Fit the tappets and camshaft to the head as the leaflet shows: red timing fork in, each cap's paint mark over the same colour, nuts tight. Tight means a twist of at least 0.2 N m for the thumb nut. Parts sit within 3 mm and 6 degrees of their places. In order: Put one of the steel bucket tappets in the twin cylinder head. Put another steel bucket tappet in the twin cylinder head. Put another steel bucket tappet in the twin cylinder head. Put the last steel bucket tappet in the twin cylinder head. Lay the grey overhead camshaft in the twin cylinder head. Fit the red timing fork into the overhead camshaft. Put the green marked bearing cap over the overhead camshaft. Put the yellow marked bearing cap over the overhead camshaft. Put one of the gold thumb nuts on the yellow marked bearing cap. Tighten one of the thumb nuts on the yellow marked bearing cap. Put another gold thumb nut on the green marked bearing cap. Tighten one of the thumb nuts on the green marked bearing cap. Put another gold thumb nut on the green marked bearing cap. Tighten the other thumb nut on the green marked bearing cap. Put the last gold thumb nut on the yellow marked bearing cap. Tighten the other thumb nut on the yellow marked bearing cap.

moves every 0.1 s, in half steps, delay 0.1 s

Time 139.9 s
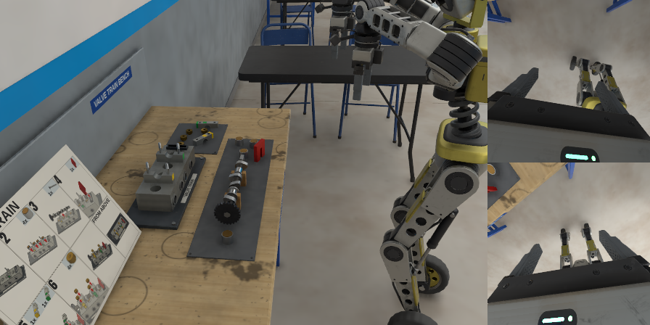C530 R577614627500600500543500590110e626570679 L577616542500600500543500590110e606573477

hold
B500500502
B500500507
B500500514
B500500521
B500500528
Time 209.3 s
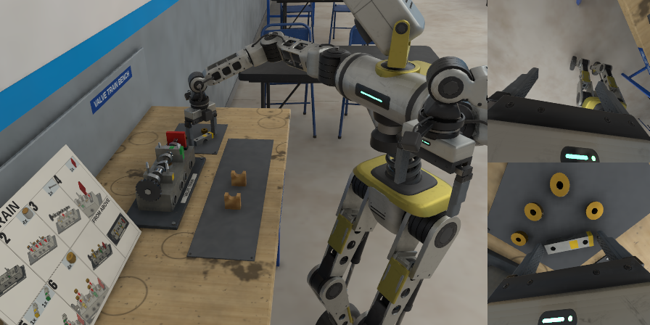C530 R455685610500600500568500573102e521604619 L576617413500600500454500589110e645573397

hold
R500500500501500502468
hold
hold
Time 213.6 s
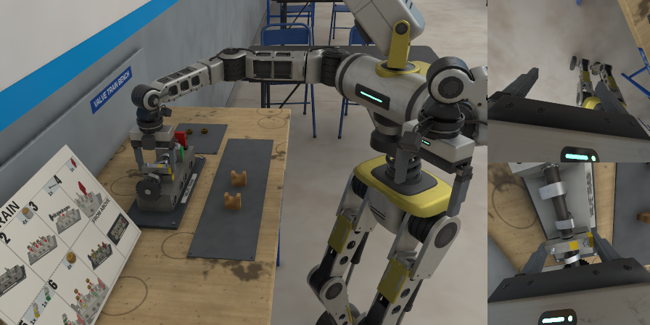C530 R432661518500600500599500487083e486601565 L576617413500600500454500589110e645573397

hold
hold
R500504500500500500513
hold
hold
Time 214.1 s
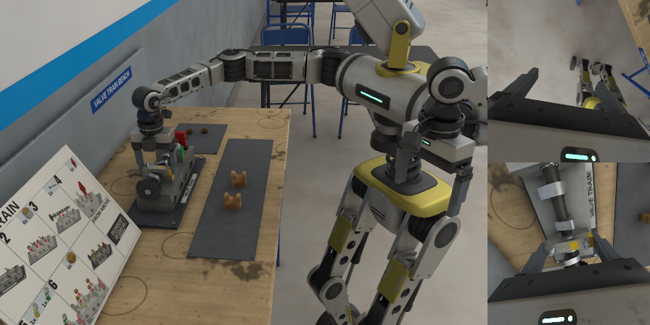C530 R432662518500600500599500487085e486601565 L576617413500600500454500589110e645573397

hold
R501488502
R499472503
R499454520
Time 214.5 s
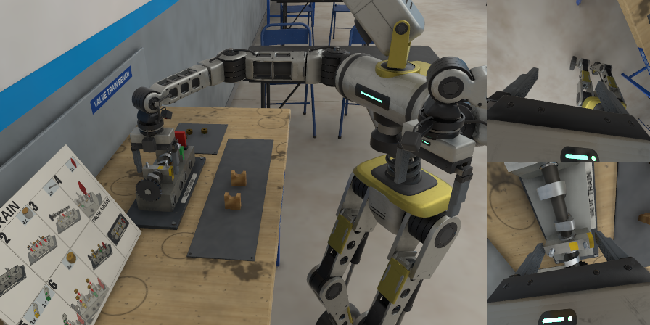C530 R432662518500600500599500487096e486601565 L576617413500600500454500589110e645573397

R501442547
R504450580
R506474607
R507496624e532494591
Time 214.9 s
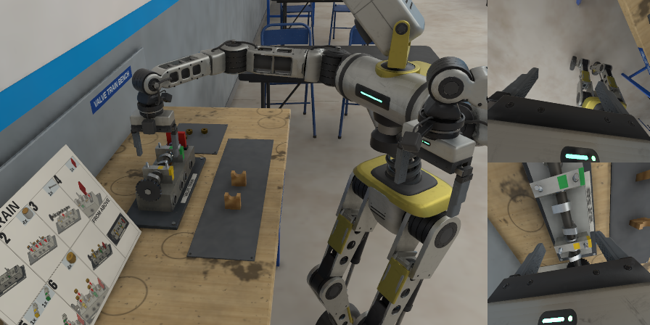C530 R432651527500600500599500487096e488597573 L576617413500600500454500589110e645573397

R506504629
R506506629502500499460
R506506629502500499460
R506504629500500500460
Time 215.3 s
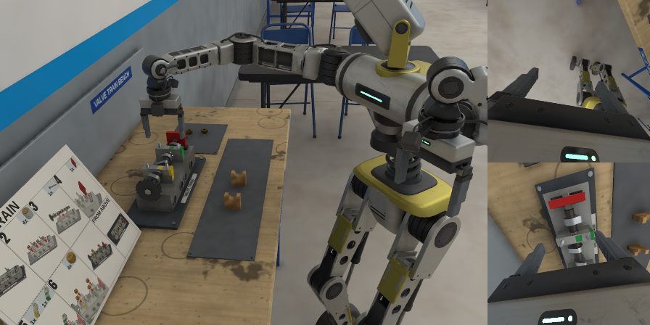C530 R433651554500600500599500487091e495597591 L576617413500600500454500589110e645573397

R506504629500500500480
R505512627
R506522623
R505538605
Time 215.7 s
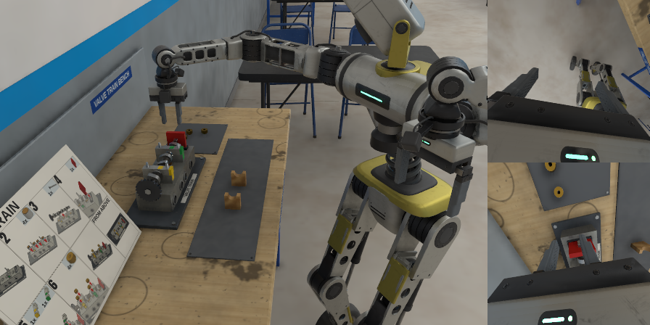C530 R434653581500600500599500487040e503599603 L576616413500600500454500589110e645573397

R503556578
R501572547
R501580523
R501574508
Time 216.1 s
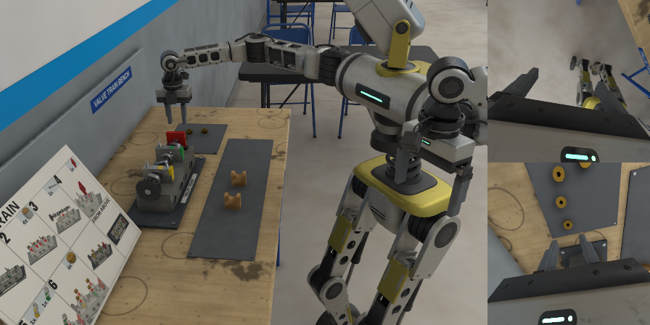C530 R435664599500600500599500487040e507602607 L576616413500600500454500589110e645573397

R499558503500502500500
R500538500
R500520500
R500510500
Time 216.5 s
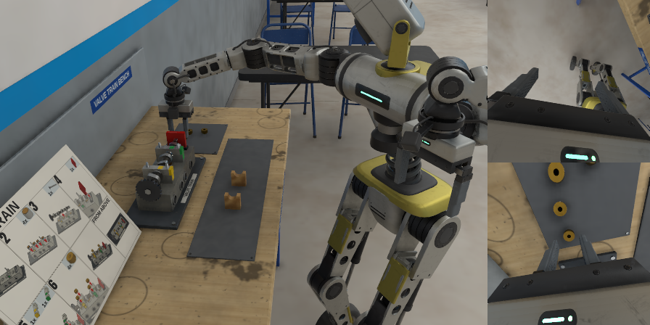C530 R435677600500600500599500486040e505606606 L576617413500600500454500589110e645573397

hold
hold
hold
R499506498
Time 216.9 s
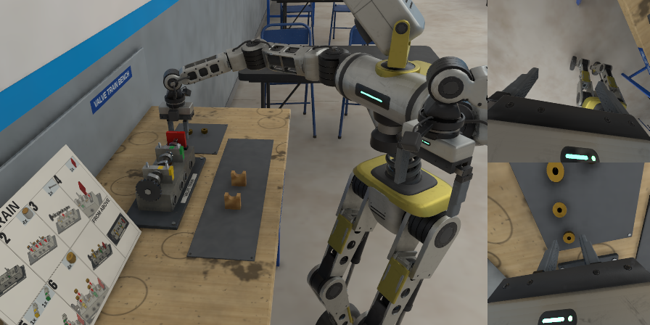C530 R435678600500600500599500486040e505606606 L576617413500600500454500589110e645573397

R499516498
R499526498
R499532498
R499528498
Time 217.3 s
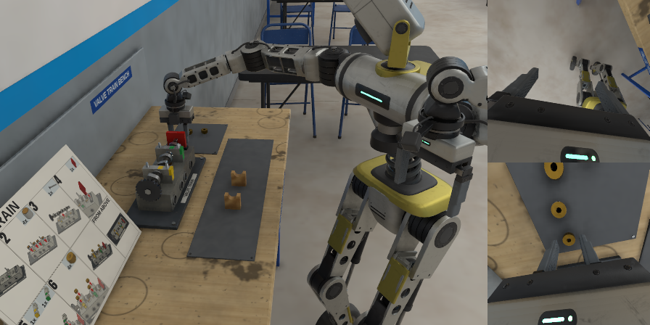C530 R435682600500600500599500486040e504607605 L576617413500600500454500589110e645573397

R500520500
R500510500e497498497
Re499492498
hold
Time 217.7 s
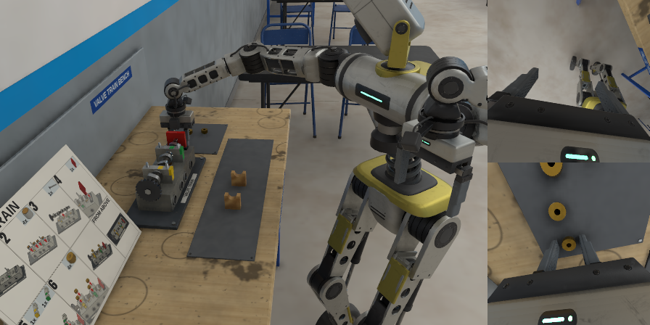C530 R435686600500600500599500486040e503608604 L576617413500600500454500589110e645573397

R500500500500500500474
hold
hold
hold
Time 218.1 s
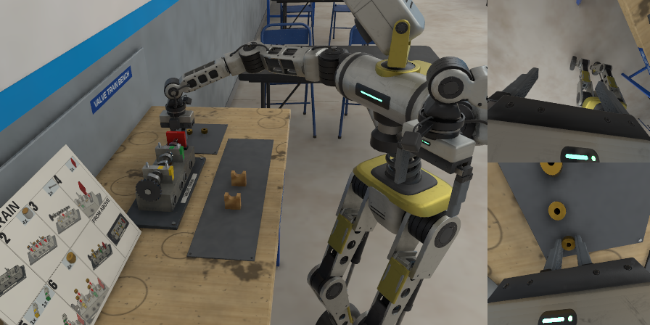C530 R435685599500600500599500486024e503607603 L576617413500600500454500589110e645573397

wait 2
R500484500
R500464500
R500432500
R500408496500496500500
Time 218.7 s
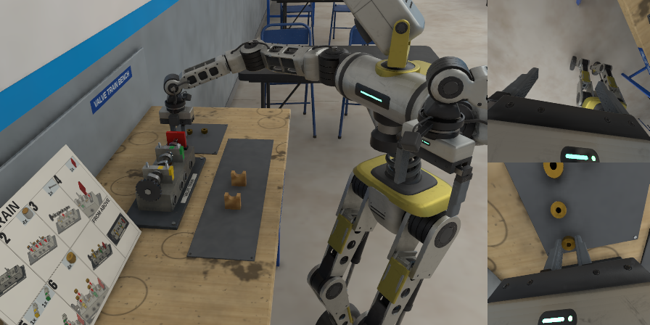C530 R435680599500600500599500486024e504606604 L576617413500600500454500589110e645573397

R498394484500488500500
R495396465499476498500
R491414435499456498500
R487438408500438500500
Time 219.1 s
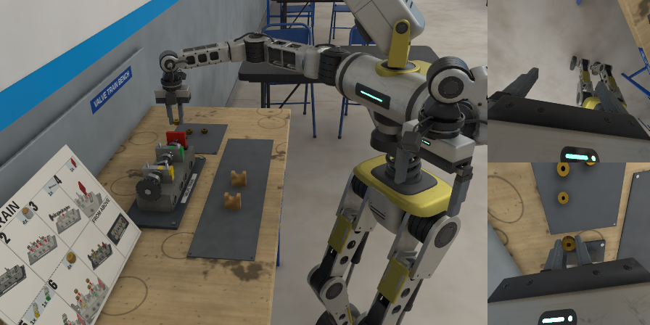C530 R434659594500600500600500499024e506601607 L576616413500600500454500589110e645573397

R485462392500426500500
R485476386500422500500
R484482384500420500500
R484482384500420500500e460484436
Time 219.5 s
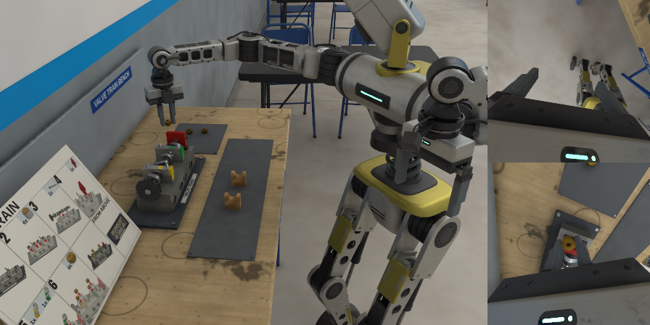C530 R431651571500600500586500551024e500598599 L576617413500600500454500589110e645573397

R486482385499420498500
R486480385500420500500
R484482384500420500500
R484482384498420501500
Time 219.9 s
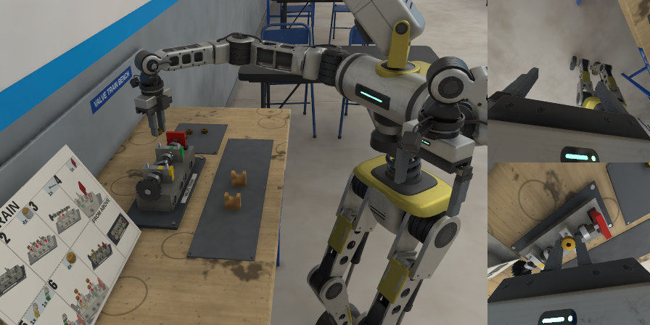C530 R428647547500600500543500590024e492596585 L576616413500600500454500589110e645573397

R485484387498420501500
R486486396500426500500
R488502416501442502500
R492520443501460502500
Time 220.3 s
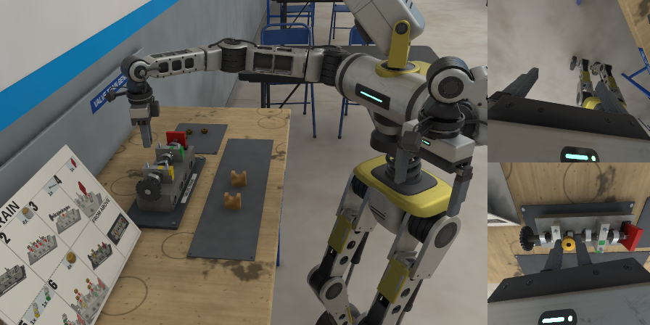C530 R425644524501600500488500599024e486594564 L576616413500600500454500589110e645573397

R495534472500478500500
R498534490
R499524498
R501512502
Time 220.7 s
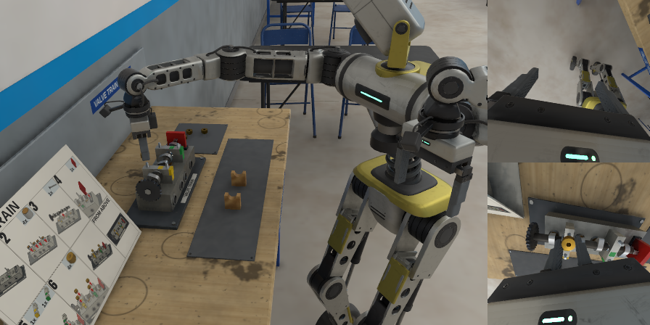C530 R425651518500600500475500597024e486597556 L576617413500600500454500589110e645573397

R501504502
R500502500
hold
hold
hold
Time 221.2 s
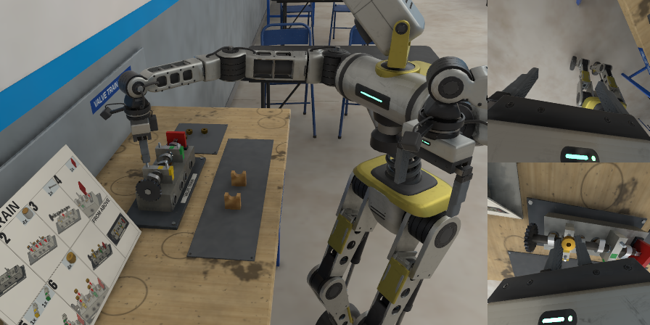C530 R425652518500600500475500597024e486598556 L576617413500600500454500589110e645573397

R498506501500492500500
R498510501498484501500
R500518500498488501500
R501520502500494500500
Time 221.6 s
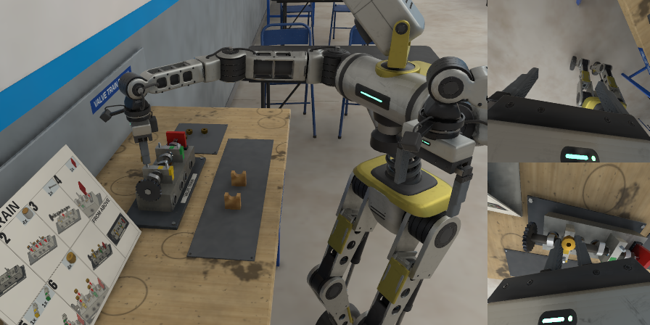C530 R424653518500600500468500595024e486598557 L576617413500600500454500589110e645573397

R501520502
R500518500
hold
hold
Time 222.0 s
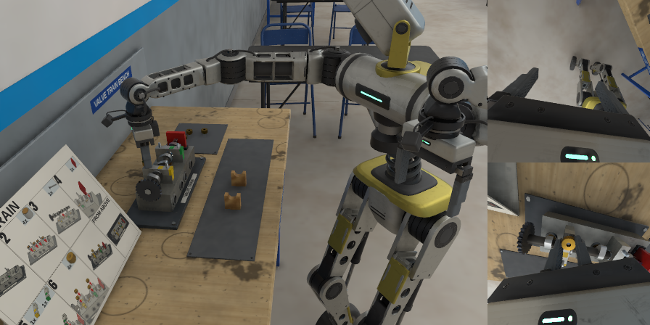C530 R425656519500600500467500594024e485600557 L576616413500600500454500589110e645573397

hold
R497504499500548500500
R497506499500598500500
R497506499501620502500
R498506501501620502500
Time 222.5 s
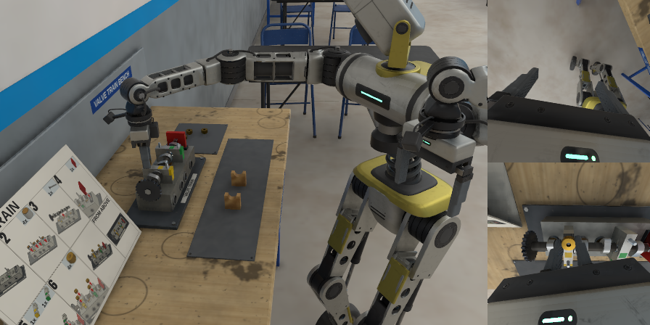C530 R425656518500600500500500600024e485600557 L576616413500600500454500589110e645573397

R498506501500620500500
R498506501500622500500
R498506501500622500500
R498504501500622500500e499496498
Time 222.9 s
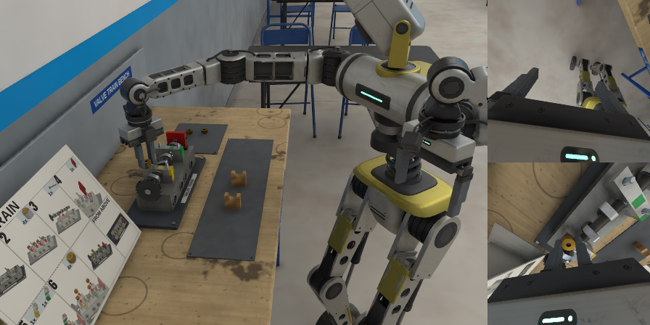C530 R425656518500600500576500564024e485600557 L576617413500600500454500589110e645573397

R499504503500622500500
R499506503500622500500
R499506503500622500500
R501506502500622500500
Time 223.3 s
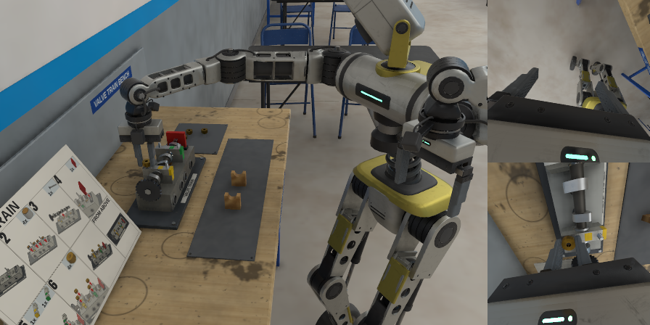C530 R424656518500600500598500482024e485600557 L576617413500600500454500589110e645573397

R501506502502622499500
R501506502502620499500
R501506502500620500500
R503506501500622500500
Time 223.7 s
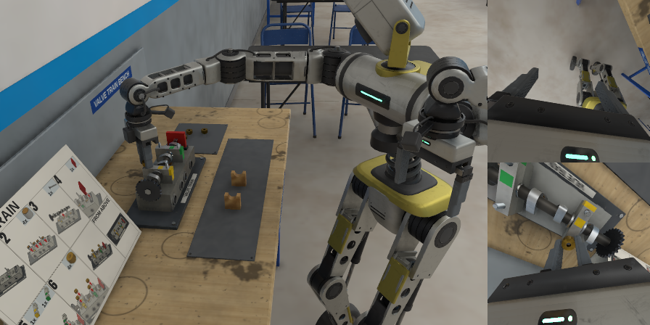C530 R424656518500600500550500413024e485600557 L576617413500600500454500589110e645573397

R503506501499622498500e500492500
R502506499499622498500
R502506499499622498500
R502506499499620498500
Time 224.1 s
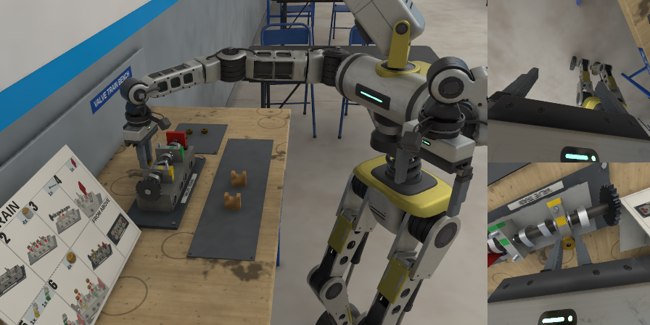C530 R424657519499600500465500406024e486598557 L576617413500600500454500589110e645573397

R502506499499620498500
R502506499499622498500
R501504497500622500500
R501504497500620500500
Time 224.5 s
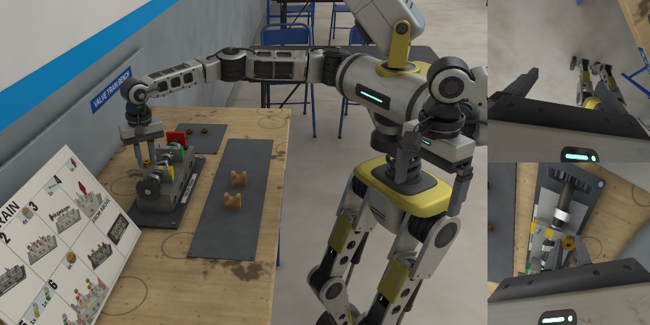C530 R424657519500600500406500467024e486598557 L576616413500600500454500589110e645573397

R499504498499620498500
R499504498500614500500
R499504498500574500500
hold
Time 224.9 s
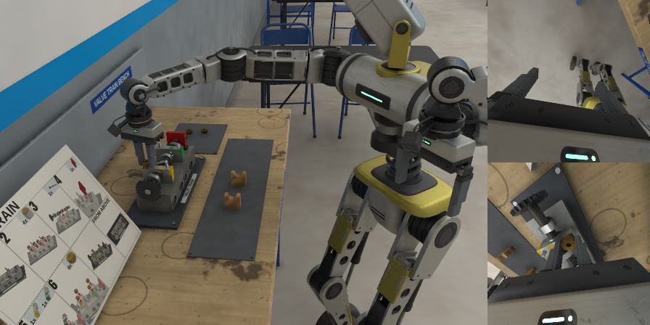C530 R425657519500600500413500549024e486598557 L576616413500600500454500589110e645573397

hold
hold
R499504498498490501510
R499504498498472501509
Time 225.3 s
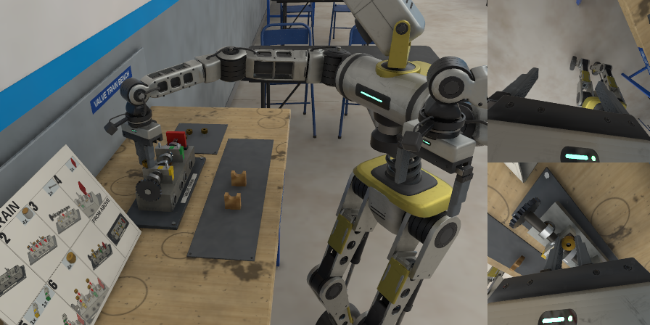C530 R425657519500600500420500559024e486598556 L576616413500600500454500589110e645573397

R500504500500434500500
R500500500500398500500
R500498500500382500500
R500500500500378500500
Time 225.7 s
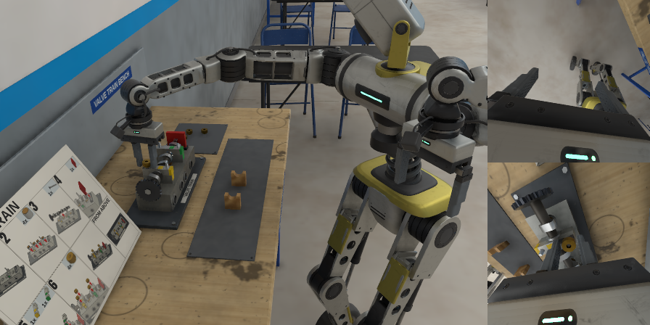C530 R425657518500600500402500519033e486598557 L576616413500600500454500589110e645573397

R500500500500378500500
R500500500500378500500
R500500500500378500500
R500502500500378500500
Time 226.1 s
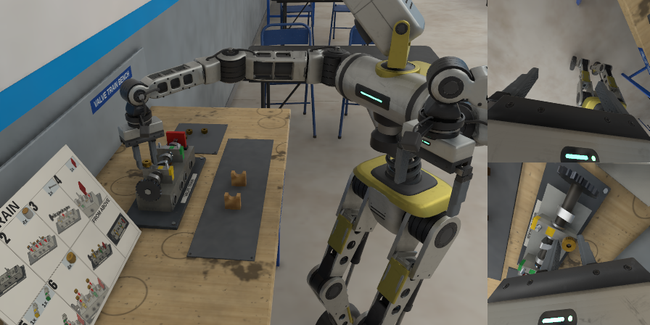C530 R425657519500600500424500435033e485599557 L576616413500600500454500589110e645573397

R500500500500378500500
R500500500500376500500
R499500498500376500500
R499500498500378500500
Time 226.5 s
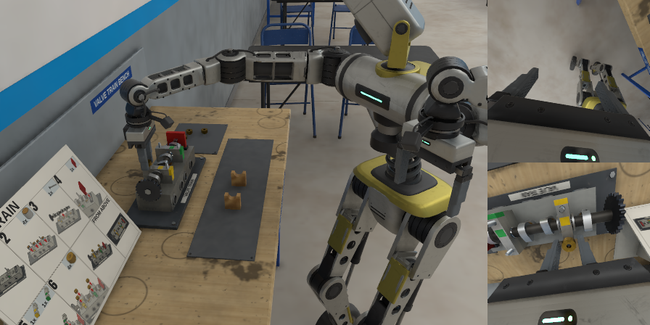C530 R425657519500600500503500400033e485600557 L576616413500600500454500589110e645573397

R500500500498378501500
R501500502498378501500
R499500503500378500500
R500500500500378500500
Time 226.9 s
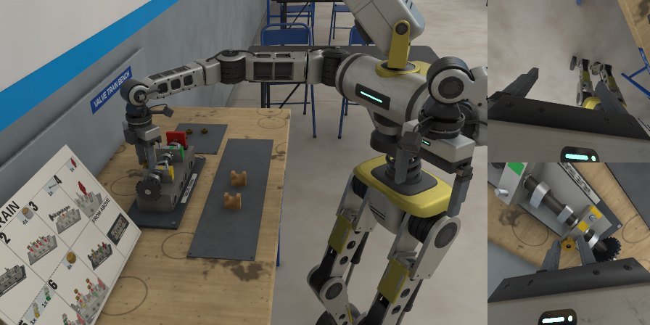C530 R425657518500600500580500440033e485600557 L576616413500600500454500589110e645573397

R499500498500378500500
R500500500500378500500e499496498
R500500500500378500500
R500500500500378500500
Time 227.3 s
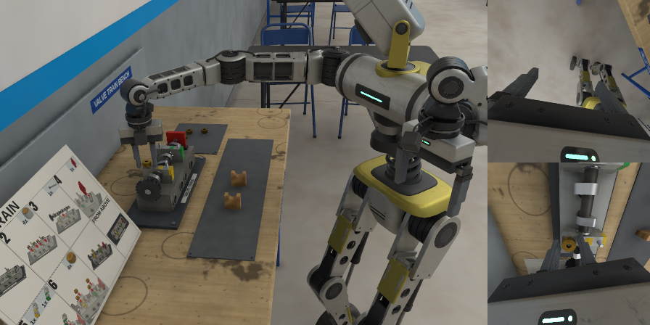C530 R424657519500600500597500524033e485600557 L576616413500600500454500589110e645573397

R500500500500378500500
R500500500500384500481
R500500500500418500500
hold
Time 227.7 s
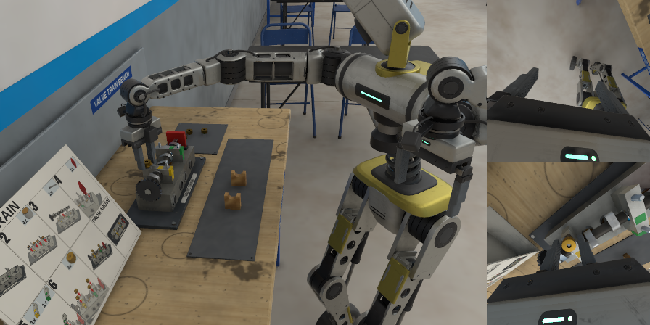C530 R424657518500600500543500590033e485600557 L576617413500600500454500589110e645573397

R500500500500534500500
R500502500500592500500
R500502500500618500500
R500502500500622500500
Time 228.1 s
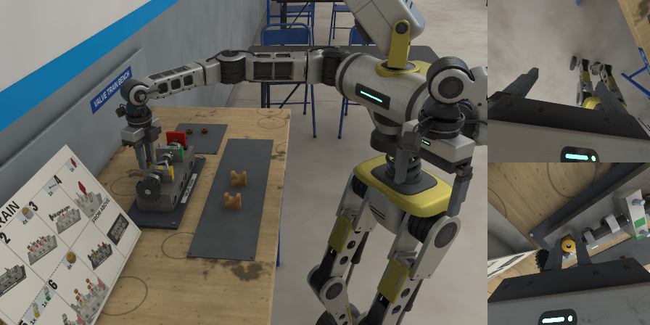C530 R424657518500600500557500582024e485600557 L576616413500600500454500589110e645573397

R500502500500622500500
R500502500500622500500
R500502500500622500500
R500502500500622500500e499492496
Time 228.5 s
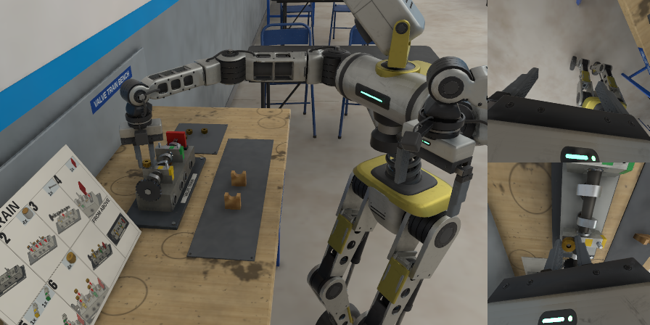C530 R424657519500600500600500507024e485600557 L576617413500600500454500589110e645573397

R500502500500624500500
R500502500500624500500
R500502500500622500500
R500502500500622500500
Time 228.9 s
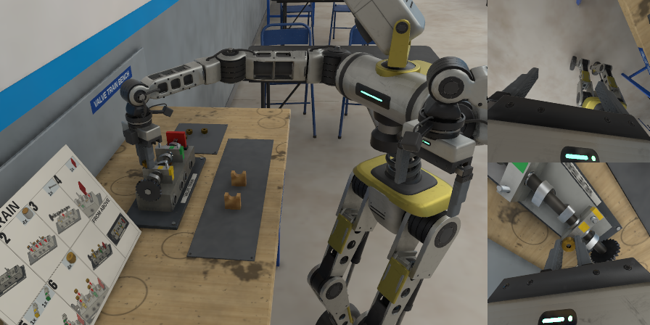C530 R425657519500600500568500427024e485599557 L576617413500600500454500589110e645573397

R500502500500622500500
R500502500500622500500
R500502500500622500500
R500502500500624500500
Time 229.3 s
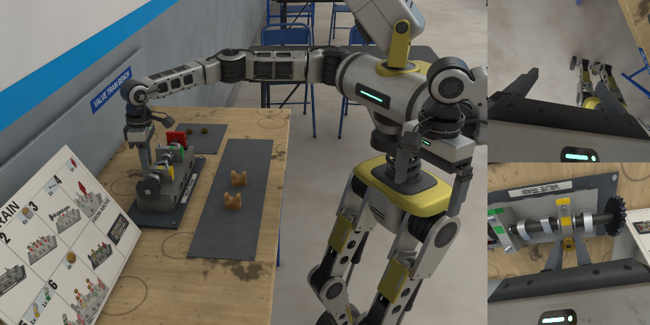C530 R425657518500600500486500401024e485599557 L576617413500600500454500589110e645573397

R500502500500624500500
R500502500500622500500
R500502500500622500500
R500502500500622500500
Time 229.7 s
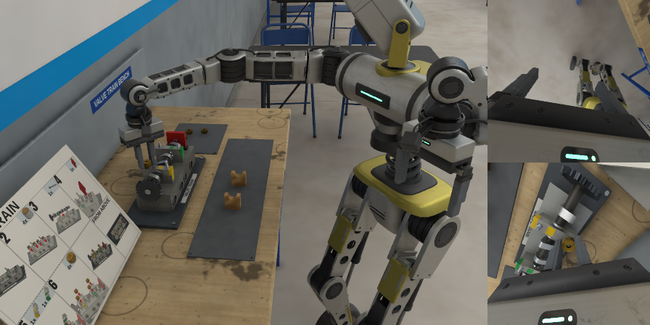C530 R425657518500600500414500449024e485599557 L576617413500600500454500589110e645573397

R500502500500622500500
R500502500500614500500
R500502500500574500500
hold
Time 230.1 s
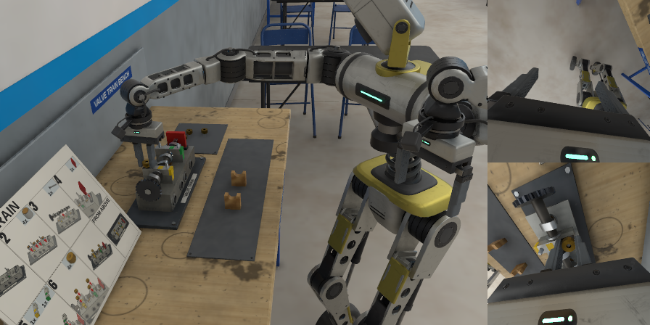C530 R424657518500600500406500533024e485599557 L576617413500600500454500589110e645573397

hold
R500500500500500500500
hold
R500500500500498500510
R500500500500488500500
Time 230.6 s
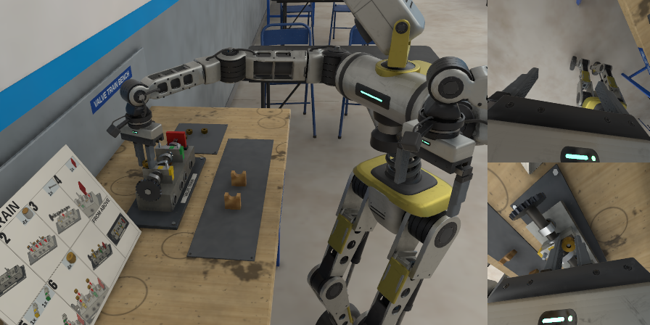C530 R424657518500600500411500545024e485599557 L576617413500600500454500589110e645573397

R500500500500472500500
R500500500500434500500
R500500500500398500500
R500500500500382500500
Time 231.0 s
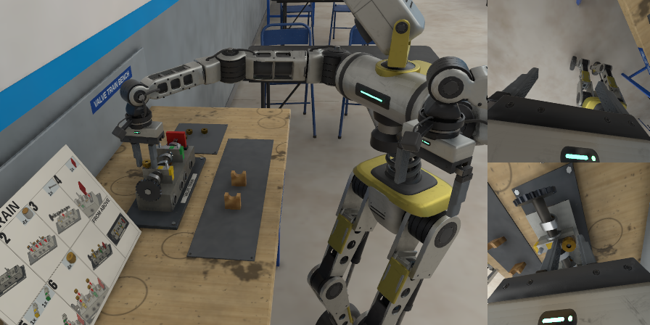C530 R425657518500600500401500512034e485599557 L576616413500600500454500589110e645573397

R500500500500378500500
R500500500500378500500e502492499
R500500500500378500500
R500498500500378500500
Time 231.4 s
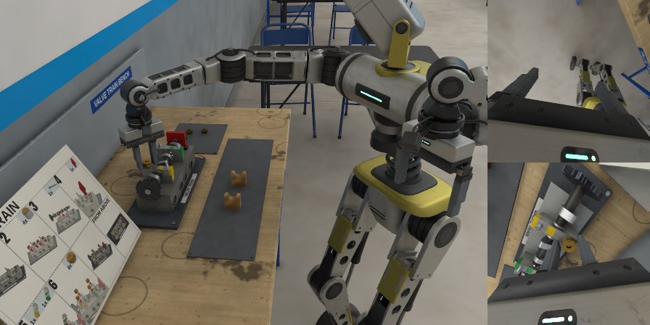C530 R424658519500600500428500431034e485599557 L576617413500600500454500589110e645573397

R500500500500378500500
R498502501500378500500
R500502500500378500500
R500500500500376500500
